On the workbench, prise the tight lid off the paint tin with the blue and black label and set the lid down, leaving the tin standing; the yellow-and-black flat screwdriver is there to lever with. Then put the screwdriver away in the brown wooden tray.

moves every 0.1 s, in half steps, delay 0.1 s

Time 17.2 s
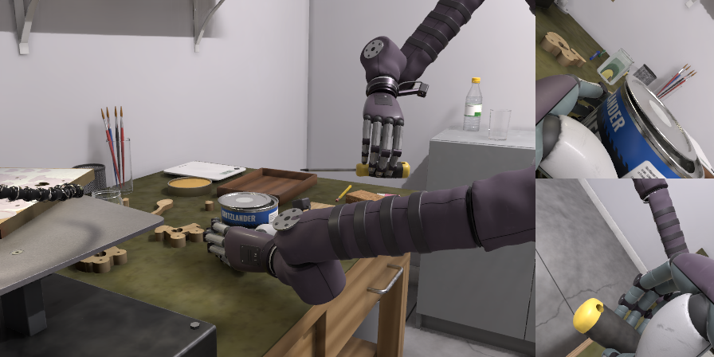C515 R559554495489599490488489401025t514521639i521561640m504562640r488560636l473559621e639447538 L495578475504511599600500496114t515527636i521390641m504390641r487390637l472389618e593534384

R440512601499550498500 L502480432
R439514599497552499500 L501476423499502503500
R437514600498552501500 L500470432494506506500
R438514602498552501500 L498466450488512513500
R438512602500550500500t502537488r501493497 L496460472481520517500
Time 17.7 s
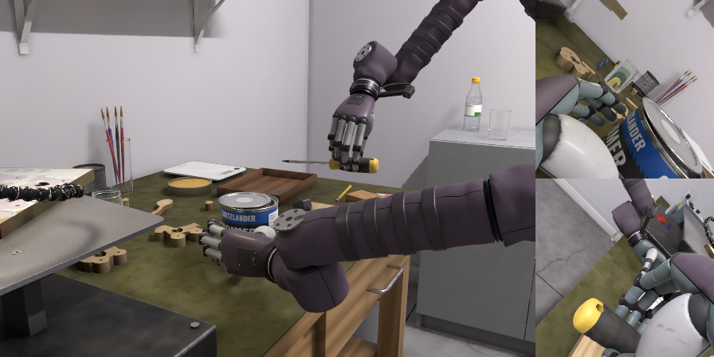C515 R547557515488599493454488412025t514521639i521561640m504562640r488560636l473559621e636450543 L495574463505513599600502495114t515525637i521390641m504390641r487390636l472389618e595528381

R437512600500550500500 L494458487476526523500
R435514601500550500500 L494456496473528526500
R435514601500552500500 L494456500472530529500
R436512603500552500500 L494454502470530529500
R437512600500552500500 L494454502469530528500
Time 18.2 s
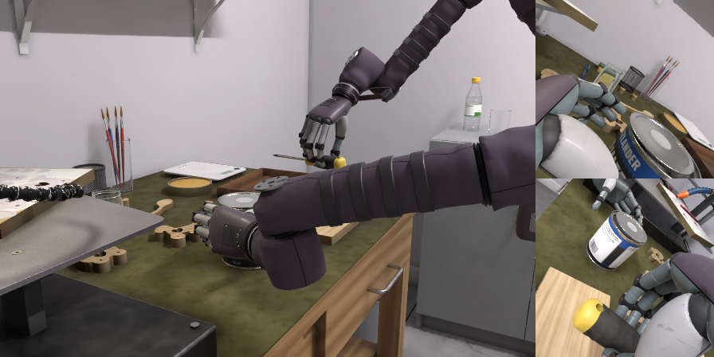C515 R533560535487599497426488433025t514521640i521561640m504562640r488560636l473559621e632454547 L494568460518531593596516476114t515525637i521390641m504390641r487390636l472389618e590520384

R437512600500552500500 L496454501469528528500e467448526
R437514600498552501500 L496454501471528527500e466450529
R437512600498550501500 L497456503472530529500
R435512601500550500500 L497454503472530529500
R435512601500552500500 L497454503471530527500
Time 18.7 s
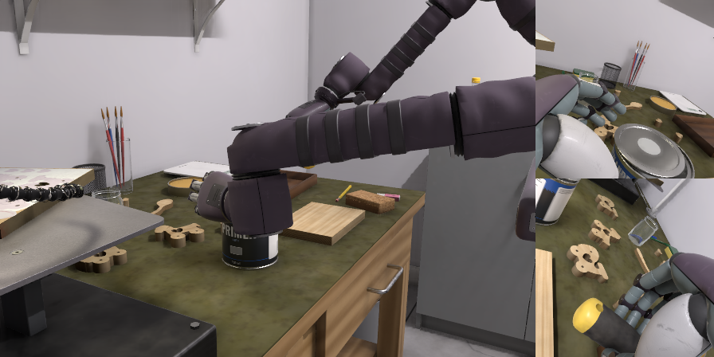C515 R521563556488599500408489464025t514521640i521561640m504562640r488560636l473559621e625461549 L493560459528553580584526453114t515525637i521390641m504390641r487390636l472389618e584510389

R435512599500552500500 L497456503469530528500
R438512596500550500500 L498458507469530528500
R440510591500546500500 L499464511470530529500
R452508576501538502500 L501472516472528529500
R465504557501528502500 L502482523472528529500
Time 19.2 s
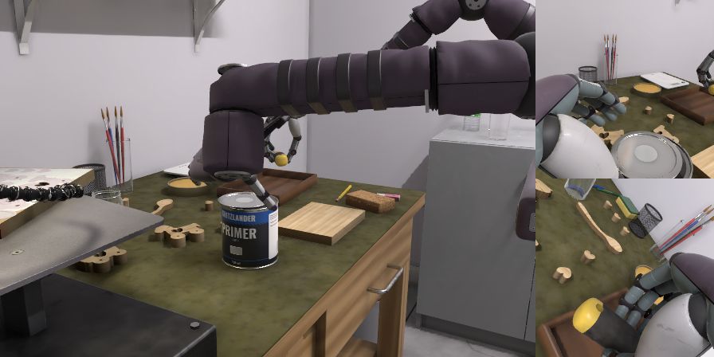C515 R508566575490599504401490497025t514521640i521561640m504562640r488560636l473559621e617473548 L493554459530573561567530432114t515525637i521390641m504390641r487390636l472389618e580502395

R480502533501518502500 L504490528471530527500
Rt502537487r500493497 L505496532471530527500
L505500534469530528500
L506502536469530528500
R503496501 L507502538470530529500
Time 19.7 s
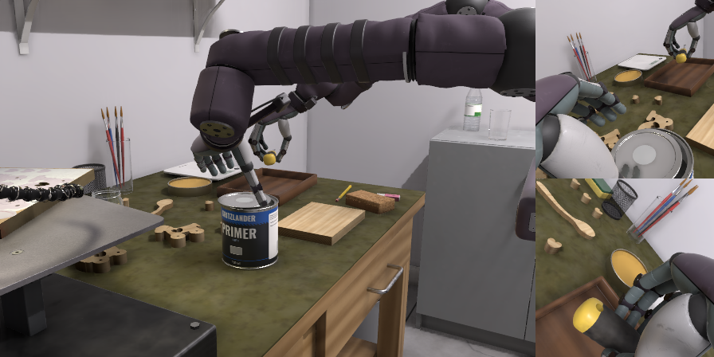C515 R504567581490599505401489508025t515521640i521561640m503562640r487560636l473559621e615476548 L493554464524589539546525415114t515525637i521390641m504390641r487390636l472389618e577496401

L506502536472528529500
L508504535472528529500
L508502535472528529500e492462530
L508504535471528527500e492466530
L507502533473526526500e493468528
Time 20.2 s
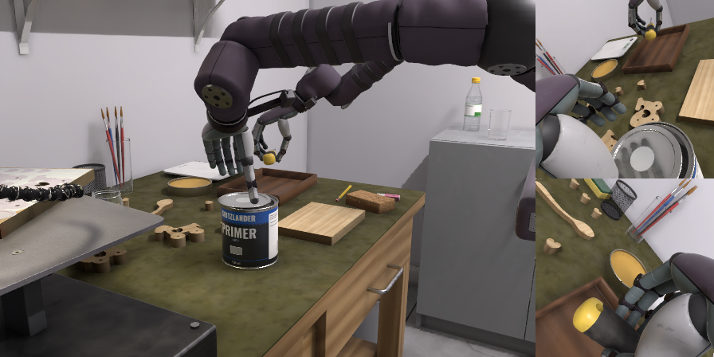C515 R504567581489599505401489507025t515521640i521561640m503562640r487559636l473559621e615476548 L493555470511598517523514404114t515525637i521390641m504390641r487390636l472389618e575489406

L507502527477522521500e495478523
L507502519484516516500e495484517
L505500513491510510500
hold
hold
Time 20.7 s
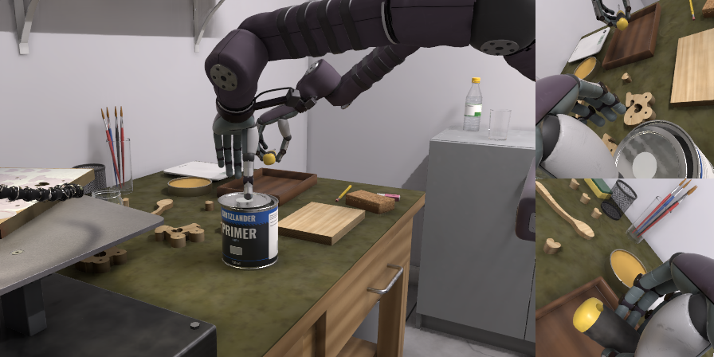C515 R504567581489599505401489507025t515521640i521561640m503562640r487559636l473559621e615476548 L493556473501600504510504401114t515525637i521390641m504390641r487390636l472389618e575485409

hold
L501514497498500501500
L501528496
L502538495
L501536497
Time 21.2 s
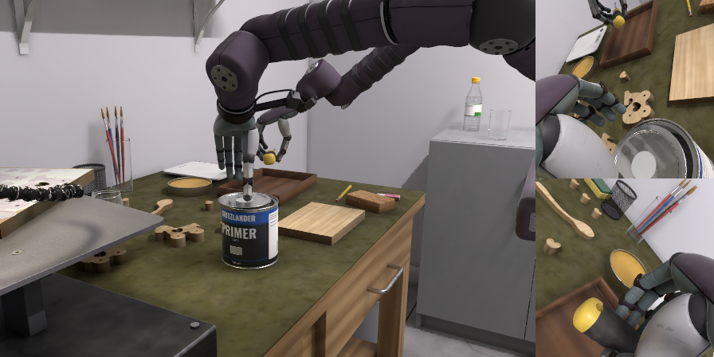C515 R504567581489599505401489507025t515521640i521561640m503562640r487559636l473559621e615476548 L493559473500600503509503400114t515525637i521390641m504390641r487390636l472389618e574487409

L504524499
hold
hold
hold
L503498501
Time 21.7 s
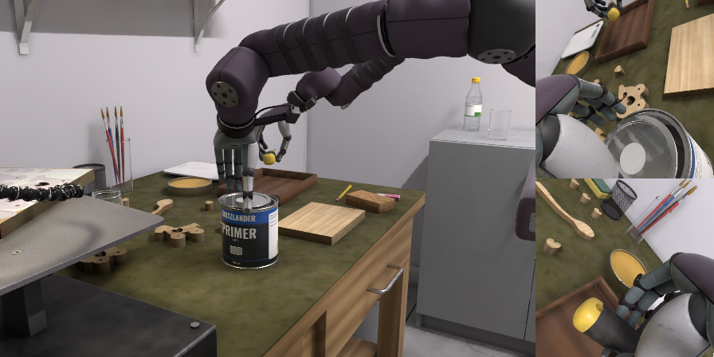C515 R504567581489599505401489507025t515521640i521561640m503562640r487559636l473559621e615476548 L493563473500600503509503400114t515525637i521390641m504390641r487390636l472389618e574488408

hold
Lt500491503i500505500m500505500r500505499l501504502
hold
Lt500491502i500504500
Li500504500m500504500r500505500l500507501
Li500505500m500504500r500506500
Lt500502501m500504500r500506500l500505500
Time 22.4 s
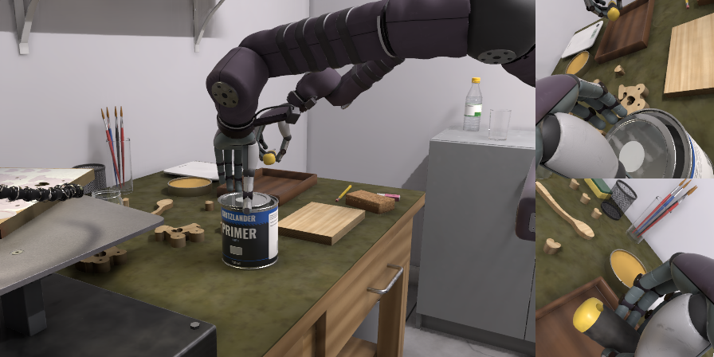C515 R504567581489599505401489507025t515521640i521561640m503562640r487559636l473559621e615476548 L493563473500600503509502400103t515516639i521398641m504397641r487399636l472398621e574488408

Lt500503500i500500499m500499500r500506500l500504500
Lt500498501i500501500m500500499r500502500l500501500
Lt500494502i500503501m500501500
Lt500490503i500506501m500503500
Lm500503500
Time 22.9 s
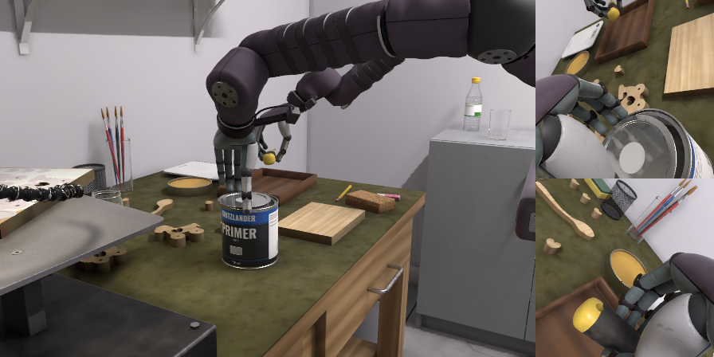C515 R504567581489599505401489507025t515521640i521561640m503562640r487559636l473559621e615476548 L493563473500600503509503400101t515515641i521399641m504398641r487403636l472400621e574488408

Lt500492502m500503500
L503488501
L502472499i500505501
L497460486501498502500i500506501r500501500l500501500
L491462461501492502500m500503500
L483474427500482500500
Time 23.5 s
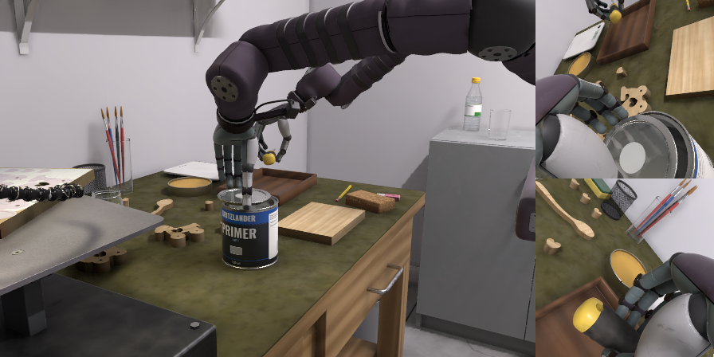C515 R504567581489599505401489507025t515521640i521561640m503562640r487559636l473559621e615476548 L492559472500600503510503401100t515514641i521400641m504399641r487403636l473401621e575487408

L473486397500474500500
L467494380500470500500e519500474
L465504375499470503500
L470522388499474503500
L479550416498480505500
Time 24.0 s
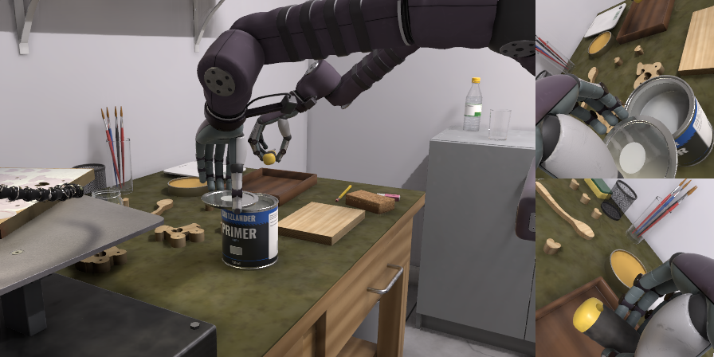C515 R504567581489599505401489507025t515521640i521561640m503562640r487559636l473559621e615476548 L486558451499600503527503404100t515514641i521400641m504399641r487404636l473401621e579487402

L487582445498488507500
L496604470496494508500
L499614484496498508500
L501612491496498508500
L502596495498500507500e490546495
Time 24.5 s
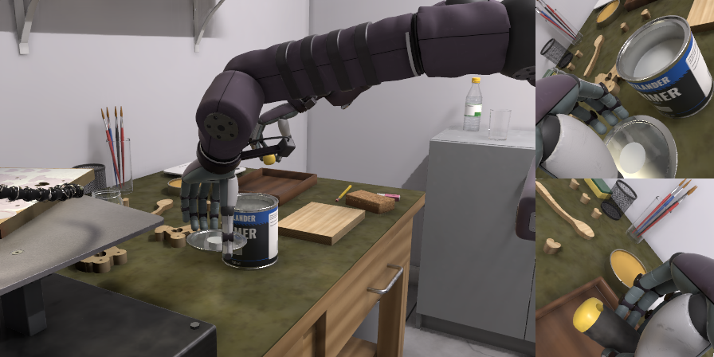C515 R504567581489599505401489507025t515521640i521561640m503562640r487559636l473559621e615476548 L483576441495600501534502406100t515514641i521400641m504399641r487404636l473401621e578496399

L503574497
L502552499499500504500
L502538499
L503528501
hold
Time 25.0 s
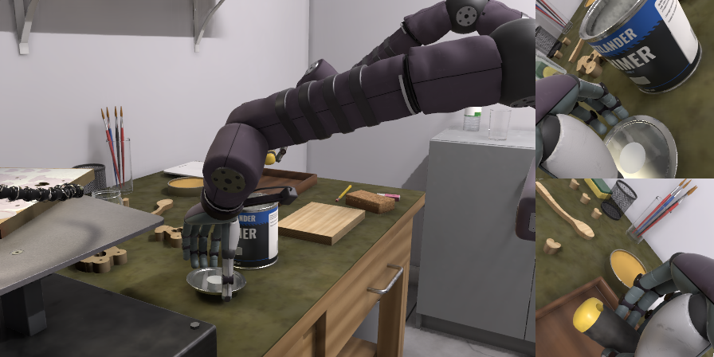C515 R504567581489599505401489507025t515521640i521561640m503562640r487559636l473559621e615476548 L483590441492600500534503406100t515514641i521400641m504399641r487404636l473401621e577502398

hold
hold
R502514499 Lt501494501i499504500m500502500
R499532498 Lt500498500i500501500m500501500
R499548498500498500500 Lt500501500i500499500m500499500r500499500l500499500
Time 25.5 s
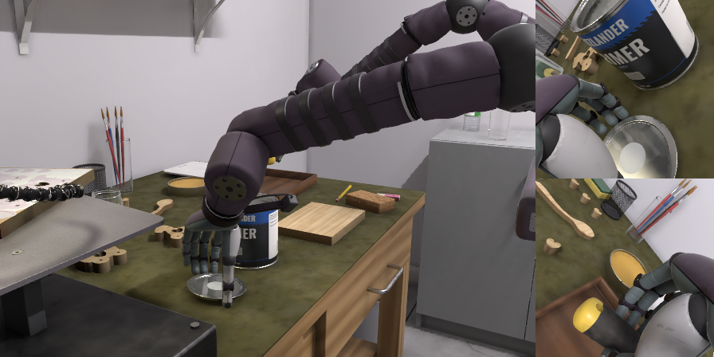C515 R504568581489599505401489507025t515521640i521561640m503562640r487559636l473559621e615477548 L483591441492600500534503406100t515515641i521400641m504399641r487404636l473401621e577502398

R497554499t502537487m501489495r501494498 Lt500503499i500497500m500496500r500496500l500497500
R497556497 Lt500504499i500495500m500494500r500494500l500494500
R497556497 Lt500508497i500492500m500493500r500488500l500492499
R497552497 Lt500509497i500494500r500490500
R499550496 L502494499t500508497r500493500l500497499
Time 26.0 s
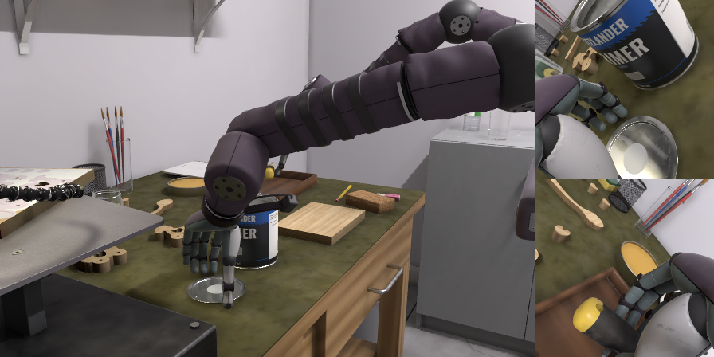C515 R503579580490599505401489506025t515521640i521561640m504562640r487560636l473559621e612484551 L483591441492600500534503406114t515521639i521392641m504392641r487394636l472393620e577502398

R499540498 L503474501t500504499l500497498
R501532497 L504448501t501500500
R503524501 L511418502t500498501
R503520501 L524398502
R504514501 L544386504
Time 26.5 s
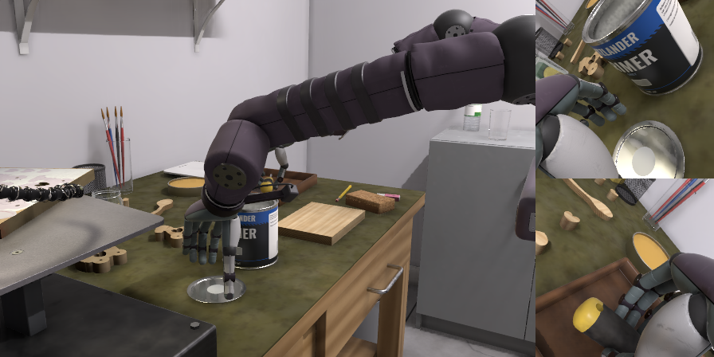C515 R502587580490599505401489507025t515521640i521561640m504562640r487560636l473559621e611488552 L483583441491600500534503406114t515525637i521391641m504391641r487390636l472393620e580496397

L560380507e554404490
L570382505
L570388507
L560408507
R502498499 L544430506
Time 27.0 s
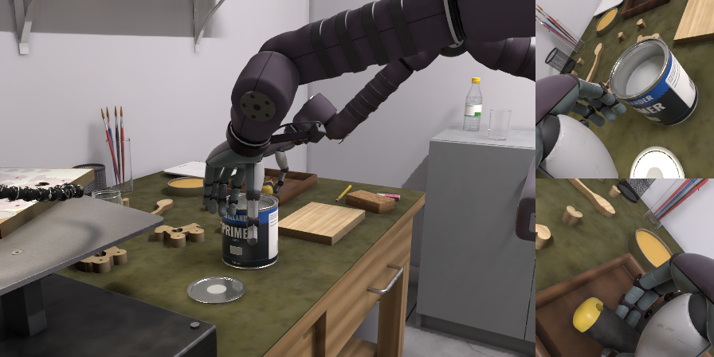C515 R502589580490599505401489507025t515521640i521561640m504562640r487560636l473559621e610489552 L495560441491600500534503406114t515525637i521391641m504391641r487390636l472393620e592477395

L527458503
hold
hold
hold
hold
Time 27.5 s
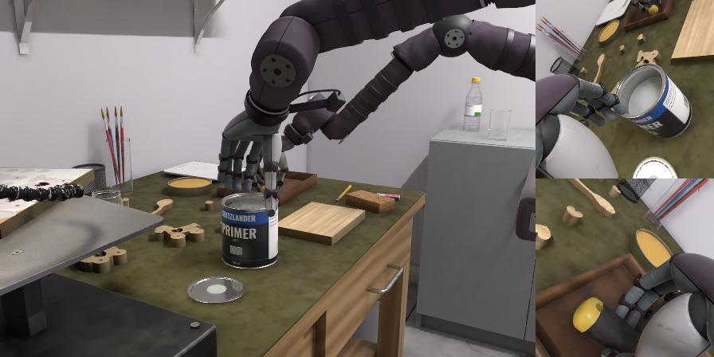C515 R502589580490599505401489507025t515521640i521561640m504562640r487560636l473559621e610489552 L499554442492600500534503406114t515525637i521391641m504391641r487390636l472393620e595473395

hold
Rt501529491i499484494m501492496r501496498
Rt500510498i499495498m500497499r500499499
Rt500499500i500501500m500501500r500501500l500501500
Rt500497500i500503500m500503500r500503500l500504500
Rt500496500i500505500m500505500r500505500l500506500
Rt500485500i500516500m500513500r500513500l500516500
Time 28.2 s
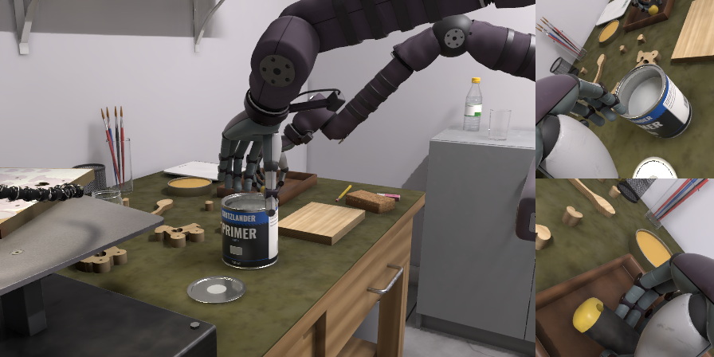C515 R502589580489599505401489507031t515518640i521564641m504564640r488562636l473561621e610489552 L499554442492600500534503406114t515525637i521391641m504391641r487390636l472393620e595473395

Rt500487500i500513500r500513500
Rt500492500i500507500r500511500l500511500
Rl500506500
hold
R503498501
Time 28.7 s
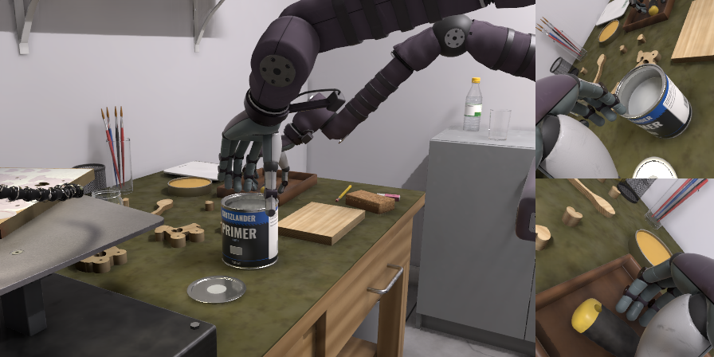C515 R502588580490599505401489507055t515506640i521576641m504577641r487577636l473579621e610489552 L499554442492600500534503406114t515525637i521391641m504391641r487390636l472393620e595473395

hold
Rt500500499
hold
R504494501t500501500
R504478501
R504458501
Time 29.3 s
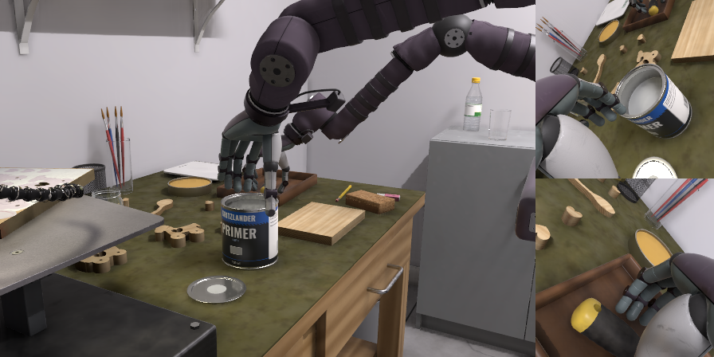C515 R502588580490599505401489507054t515507639i521576641m504577641r487577636l473579621e611488552 L499554442492600500534503406114t515525637i521391641m504391641r487390636l472393620e595473395

R506440500
R510430499
R521422495
R535418492
R553410488
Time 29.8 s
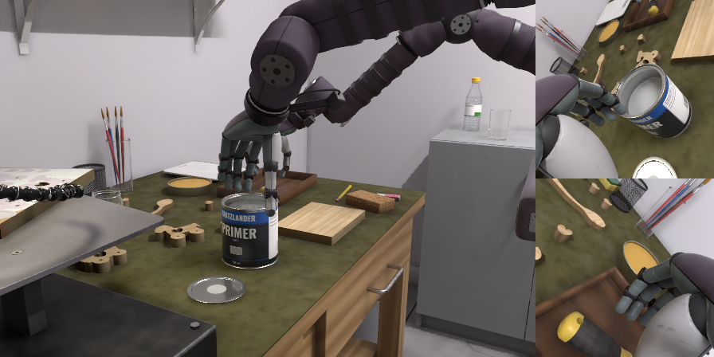C515 R504574580489599505401489507054t515507640i521576641m504577641r487577636l473579621e615478550 L499554442492600500534503406114t515525637i521391641m504391641r487390636l472393620e595473395

R568406487
R573406483499498498500
R571414484
R559432488
R546450492
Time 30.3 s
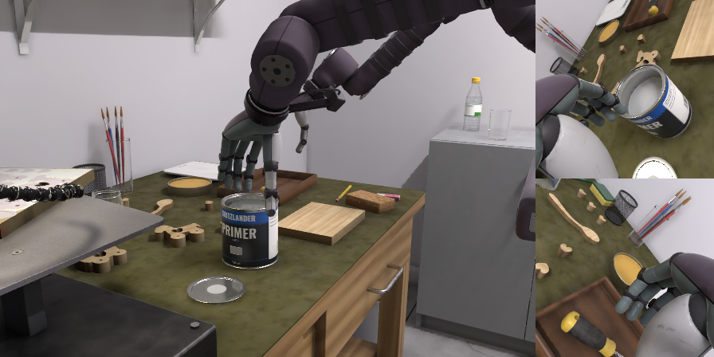C515 R517557577489599505401489506054t515507640i521576641m504577641r487577636l473579621e626460548 L499554442492600500534503406114t515525637i521391641m504391641r487390636l472393620e595473395

R530470494
hold
R508494499
hold
hold
